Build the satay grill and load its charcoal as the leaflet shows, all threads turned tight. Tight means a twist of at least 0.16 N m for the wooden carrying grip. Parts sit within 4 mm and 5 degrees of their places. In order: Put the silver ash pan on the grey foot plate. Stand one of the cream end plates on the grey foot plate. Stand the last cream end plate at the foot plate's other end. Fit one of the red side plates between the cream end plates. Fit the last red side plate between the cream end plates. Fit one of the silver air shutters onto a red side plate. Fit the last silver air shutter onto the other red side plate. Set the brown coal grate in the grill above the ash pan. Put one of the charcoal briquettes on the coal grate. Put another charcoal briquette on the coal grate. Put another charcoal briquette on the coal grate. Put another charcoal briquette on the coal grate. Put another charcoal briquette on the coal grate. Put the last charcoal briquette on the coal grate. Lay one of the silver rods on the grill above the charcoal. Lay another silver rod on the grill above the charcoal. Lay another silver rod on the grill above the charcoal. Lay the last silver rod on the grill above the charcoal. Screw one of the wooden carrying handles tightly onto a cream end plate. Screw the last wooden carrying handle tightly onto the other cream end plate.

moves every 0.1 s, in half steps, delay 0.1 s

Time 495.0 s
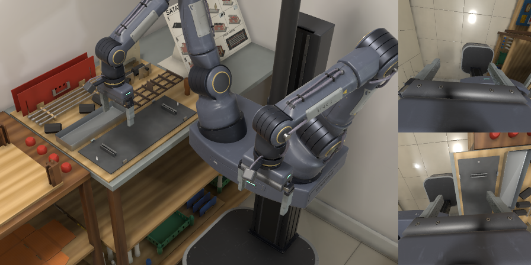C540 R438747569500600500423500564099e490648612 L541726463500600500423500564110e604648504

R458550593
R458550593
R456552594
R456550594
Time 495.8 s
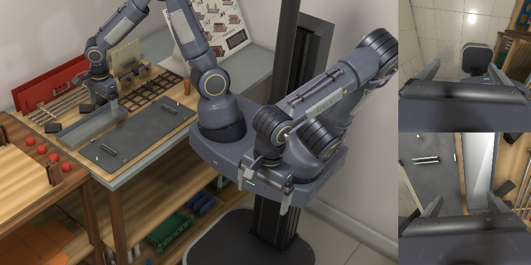C540 R419769607501600500423500564099e473653607 L541726463500600500423500564110e604648504

R480524548
R490510525
R499502507
hold
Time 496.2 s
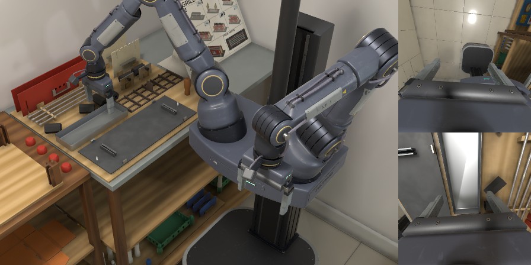C540 R416772614500600500423500564099e469656607 L541726463500600500423500564110e604648504

R503498501500502500500
hold
R499498498
R490502485
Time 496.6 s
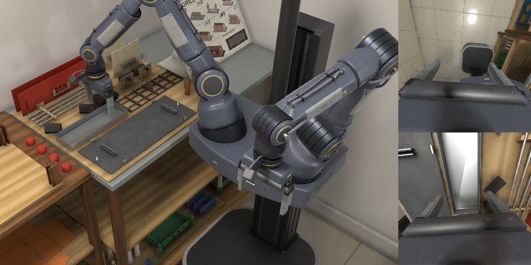C540 R416772613500600500424500564099e469656607 L541726463500600500423500564110e604648504

R478508471
R474516466
R475528468
R482542478
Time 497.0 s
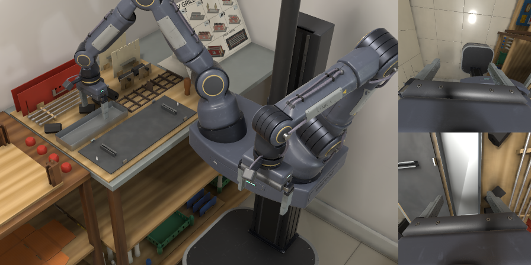C540 R411776607501600500424500564099e463659604 L541726463500600500423500564110e604648504

R488552486
R495548494
R499538498
R503518501
